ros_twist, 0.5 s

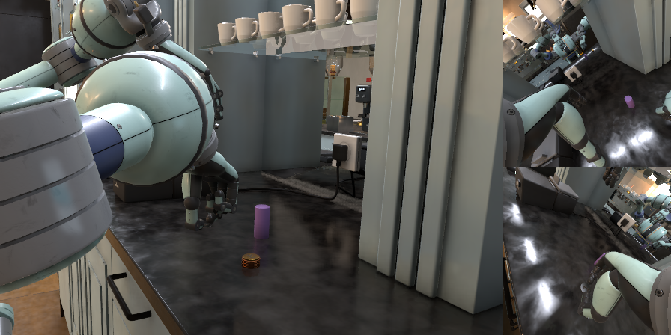R 477 -203 50, -1 0 -100, 82 57 0, 8, tips 17 30 106, 18 63 108, 6 44 68, -10 42 60. L 517 -25 215, 0 0 -100, -100 0 0, 96, tips 15 12 123, 21 -106 124, 4 -106 125, -13 -107 122. Camera 220 -784 262, 49 85 -18, 87 -49 3

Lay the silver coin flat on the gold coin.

right_twist: {linear: {x: 0.094, y: -0.083, z: -0.026}, angular: {x: 0.00, y: 0.00, z: 0.00}}
right_gripper: {position: 0.000}
right_thumb: {thumb_x: 0.001, thumb_y: 0.003, thumb_z: 0.000}
right_index: {index_x: 0.000, index_y: 0.000, index_z: 0.000}
right_middle: {middle_x: 0.000, middle_y: 0.001, middle_z: -0.004}
right_ring: {ring_x: 0.000, ring_y: 0.001, ring_z: -0.002}
left_twist: {linear: {x: 0.000, y: 0.000, z: 0.000}, angular: {x: 0.00, y: 0.00, z: 0.00}}
left_gripper: {position: 0.096}
left_thumb: {thumb_x: 0.000, thumb_y: 0.000, thumb_z: 0.000}
left_index: {index_x: 0.000, index_y: 0.000, index_z: 0.000}
left_middle: {middle_x: 0.000, middle_y: 0.000, middle_z: 0.000}
left_ring: {ring_x: 0.000, ring_y: 0.000, ring_z: 0.000}
